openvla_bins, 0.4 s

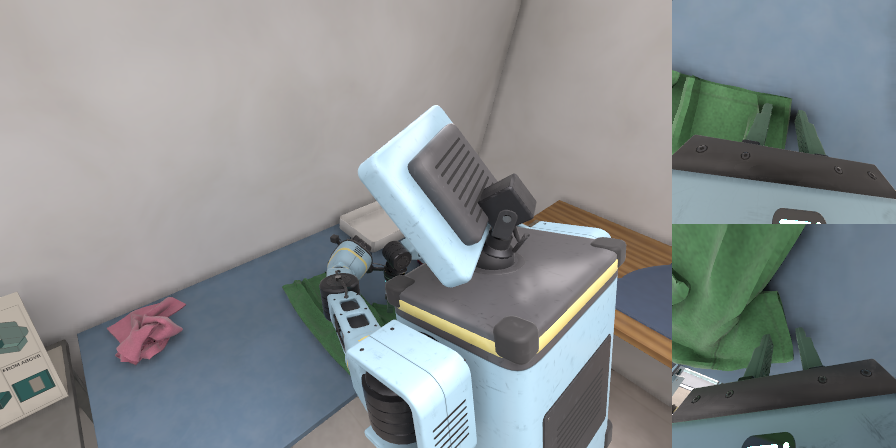R 183 275 1174, -2 86 52, 12 -51 85, 33. L 3 176 1303, -33 45 83, 85 -25 47, 34. Base. Camera 911, 2 -82 -57

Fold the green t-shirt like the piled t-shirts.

127 131 126 128 128 128 63 125 131 128 128 128 128 59 128 128 128
